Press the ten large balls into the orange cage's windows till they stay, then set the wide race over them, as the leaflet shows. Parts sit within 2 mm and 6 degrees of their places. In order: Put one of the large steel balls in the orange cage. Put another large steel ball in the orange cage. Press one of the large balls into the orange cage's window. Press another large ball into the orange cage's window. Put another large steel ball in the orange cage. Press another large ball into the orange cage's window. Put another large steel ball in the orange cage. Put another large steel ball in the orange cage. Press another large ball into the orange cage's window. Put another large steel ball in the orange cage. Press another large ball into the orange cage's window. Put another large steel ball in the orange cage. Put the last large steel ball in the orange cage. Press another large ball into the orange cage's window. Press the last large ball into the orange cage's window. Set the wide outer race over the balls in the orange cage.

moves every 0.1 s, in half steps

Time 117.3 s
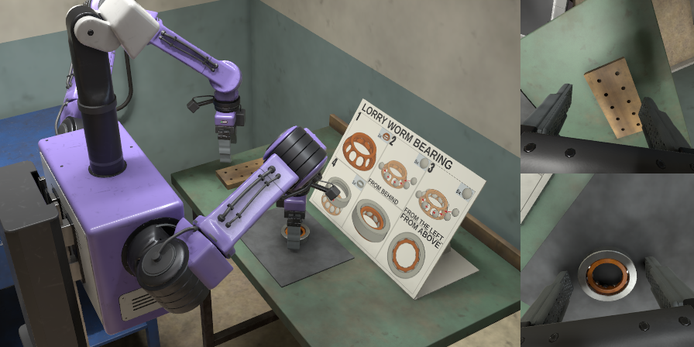C533 R514755575500600500488500401094e509655504 L473734637500600500513500599087e406631619

hold
R500498500
R500484500
R499464497
R498436495
R495416488
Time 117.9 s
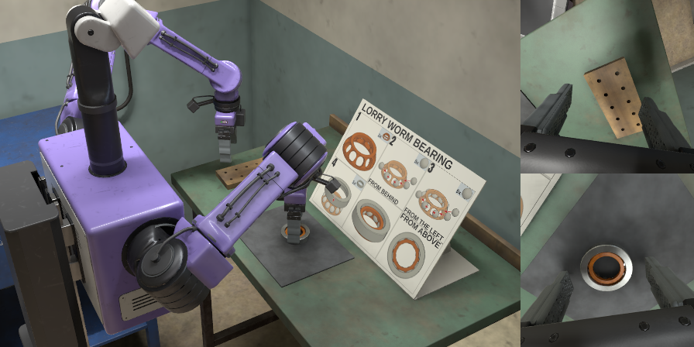C533 R514748574500600500488500401094e508652502 L473734637500600500513500599087e406631619

R493418487
R493438487
R496466494
R499486497 L500500500
hold
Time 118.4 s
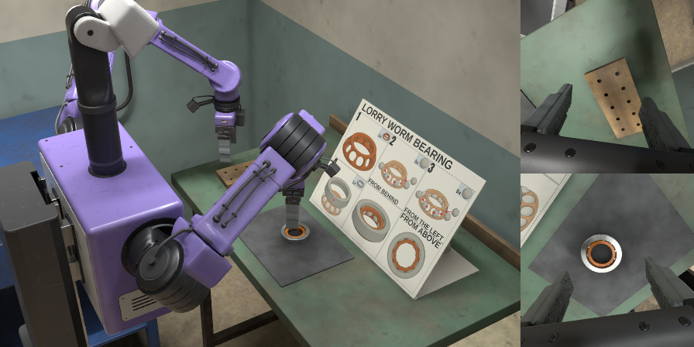C533 R513737572500600500488500401094e507644498 L473734637500600500513500599087e406631619

hold
hold
hold
hold
hold
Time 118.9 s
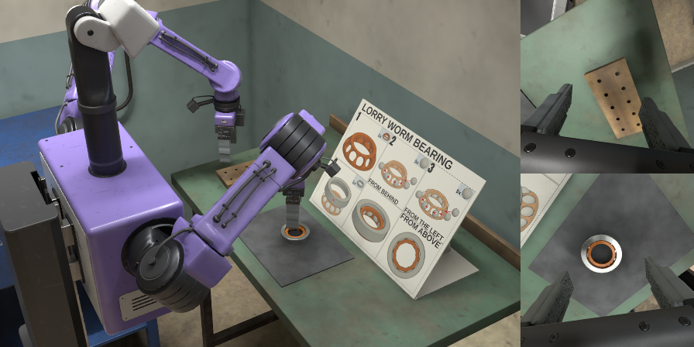C533 R513737572500600500488500401094e507644498 L473734637500600500513500599087e406631619

hold
hold
